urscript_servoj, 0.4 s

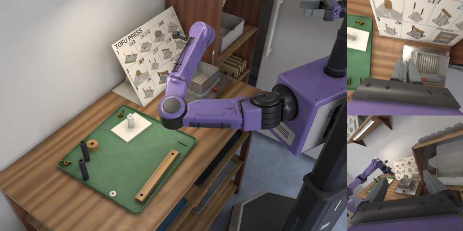R joints 146 112 62 142 115 44 -24, 404 -209 378, 60 80 -7, 78 -60 -18, 94. L joints 77 65 119 118 27 125 27, 510 290 189, 37 14 -92, 39 -92 2, 14. Torso joints 701. Base. Camera -496 880 1055, 63 -34 -70, -47 -88 0
servoj([2.5510, 1.9532, 1.0898, 2.4729, 2.0032, 0.7640, -0.4196]) # right
rq_move(0) # right
servoj([1.3390, 1.1268, 2.0802, 2.0670, 0.4691, 2.1741, 0.4741]) # left
rq_move(216) # left
set_torso([0.701])
set_base([0.000, 0.000, 0.0000])

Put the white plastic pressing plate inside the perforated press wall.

servoj([2.5507, 1.9517, 1.0904, 2.4731, 2.0017, 0.7629, -0.4169]) # right
servoj([1.2048, 1.4665, 2.1473, 2.0713, 0.7338, 1.8349, 0.3386]) # left
rq_move(135) # left
set_base([0.000, 0.000, 0.0003])
